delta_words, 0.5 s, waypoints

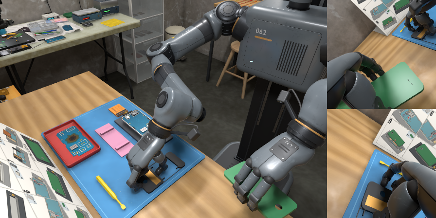R -44 549 400, 6 100 -7, -83 1 -56, 30, tips 17 14 109, 27 78 110, 6 44 70, -13 40 63. L 199 444 310, 1 100 0, 89 -1 47, 67, tips 17 -6 124, 28 -90 125, 6 -90 125, -16 -90 121. Camera 1355, 0 61 79, 100 1 0

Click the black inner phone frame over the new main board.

R up 27 away 2 ccw 1 close 15t501507499i500494499m500500498r500501498 L left 1 close 16t500487500i502507500m500504499r498501500
